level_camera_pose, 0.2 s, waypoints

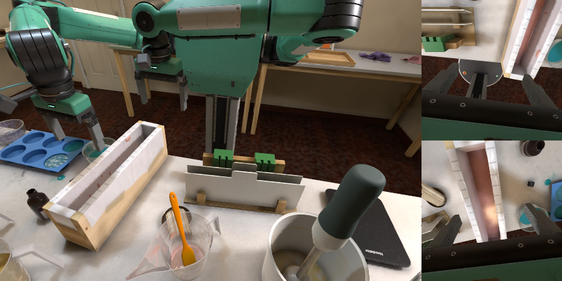R -311 331 418, 0 100 2, -95 -1 31, 110. L -126 295 550, 1 100 0, -96 0 29, 110. Base. Camera 582, 1 61 79, 100 -2 0
R422583355500600502405499531110 L469574387501600500404500529110 B500500500

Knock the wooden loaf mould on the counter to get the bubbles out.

R421593341500600501405500531110 L445586395500600500405500531110
